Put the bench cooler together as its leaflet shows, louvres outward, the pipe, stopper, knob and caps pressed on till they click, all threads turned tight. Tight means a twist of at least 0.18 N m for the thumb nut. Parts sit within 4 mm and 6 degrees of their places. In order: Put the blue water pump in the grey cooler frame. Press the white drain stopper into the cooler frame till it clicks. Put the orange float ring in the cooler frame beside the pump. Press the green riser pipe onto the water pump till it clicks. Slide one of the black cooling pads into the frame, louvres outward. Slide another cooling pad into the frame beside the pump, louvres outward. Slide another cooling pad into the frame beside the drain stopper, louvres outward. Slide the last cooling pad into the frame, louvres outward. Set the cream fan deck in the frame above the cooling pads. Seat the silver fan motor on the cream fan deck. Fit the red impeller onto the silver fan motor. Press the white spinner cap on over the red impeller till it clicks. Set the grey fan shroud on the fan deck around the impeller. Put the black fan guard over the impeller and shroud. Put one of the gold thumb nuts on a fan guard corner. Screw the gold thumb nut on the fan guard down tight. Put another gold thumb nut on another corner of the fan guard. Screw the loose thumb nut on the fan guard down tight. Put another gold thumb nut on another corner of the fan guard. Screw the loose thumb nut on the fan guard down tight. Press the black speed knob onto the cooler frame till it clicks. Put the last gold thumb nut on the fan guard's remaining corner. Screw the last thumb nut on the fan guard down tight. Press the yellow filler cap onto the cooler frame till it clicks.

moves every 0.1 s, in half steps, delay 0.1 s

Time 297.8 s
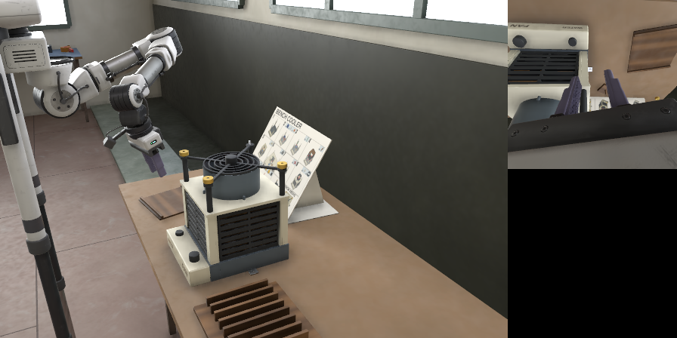C523 R431622536519596519428500570036e425547613

R532490612497446505500
R544500608495444504500
R553508603497442502500
R560514598496440501500
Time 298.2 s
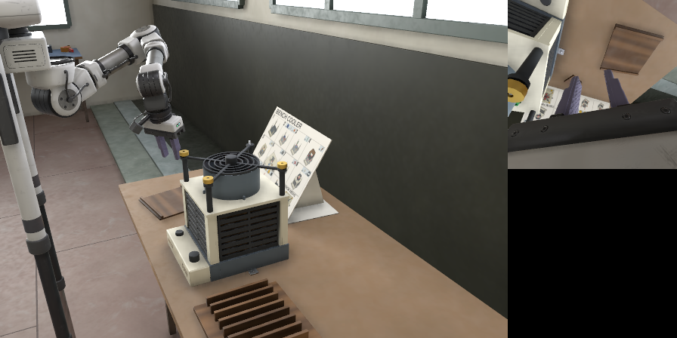C523 R439622558508598521407500537036e408548631

R565522592496440501500
R568524589493438501500
R568524589493436501500
R567524592494436499500e480530520
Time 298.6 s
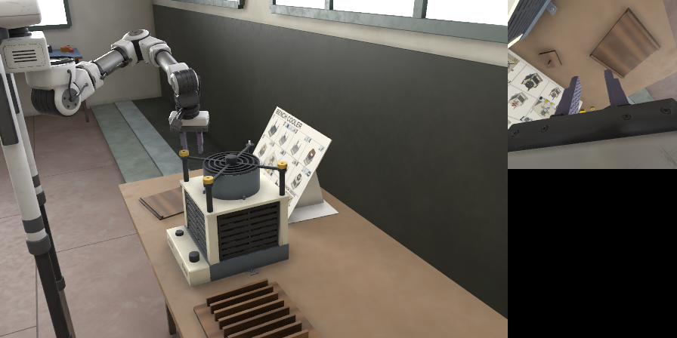C523 R453626577497599517400499493036e400553637

R565522592496436498500
R561520594495434497503
R557516598495434497500
R552514602496436495500
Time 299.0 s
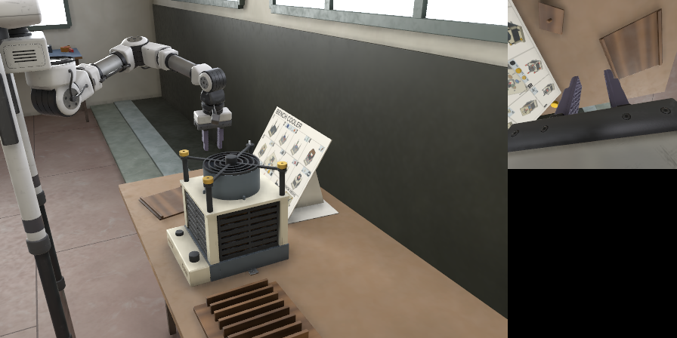C523 R466630596491599510414498449036e397558640

R547510605496436495500
R541508607495436494504
R533502609497438492500
R525498613498440494500
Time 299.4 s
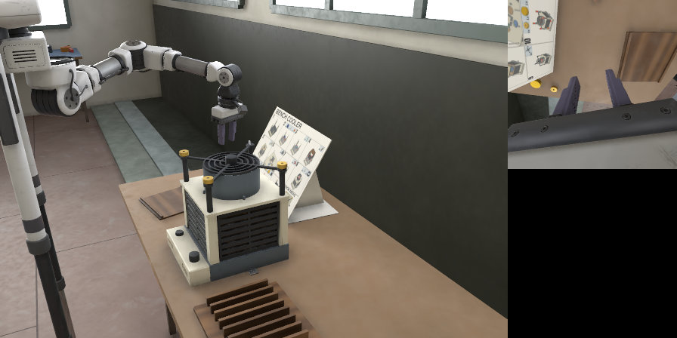C523 R474632618491600503446498416040e394561643

R516494614498442494500
R506492615499444493500
R499494615501446494500
R496502615501448494503
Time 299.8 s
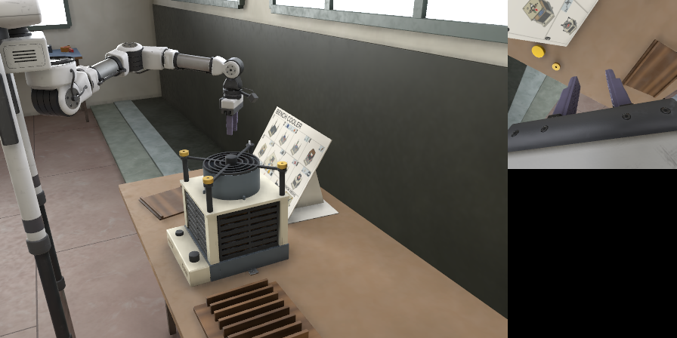C523 R476631641494600499483498401040e390563644

R496520608501454494500
R495540598501458494500
R497564581502462496500
R498584565502466496500
